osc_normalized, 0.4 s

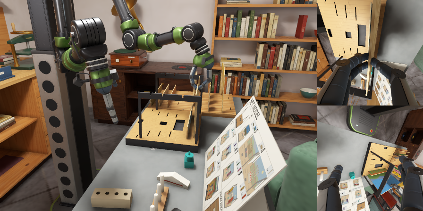R 316 -381 250, 0 56 -83, -35 77 53, 126, tips 0 -75 146, 12 74 147, -12 74 147. L 578 -44 211, -14 -15 -98, 99 -2 -14, 0, tips 0 8 144, 12 -7 146, -12 -7 146. Base. Camera 614 -1064 529, -19 91 -38, 98 21 0

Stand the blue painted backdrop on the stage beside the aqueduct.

[0.000, 0.000, 0.000, 0.000, 0.000, 0.000, -1.00, 0.000, 0.000, 0.000, 0.000, 0.000, 0.000, 0.000, 0.000, 0.000, 0.006, -0.002, -0.041, 0.000, 0.000, 0.000, 1.00, 0.000, 0.000, 0.000, 0.000, 0.000, 0.000, 0.000, 0.000, 0.000, 0.000, 0.000, 0.000]
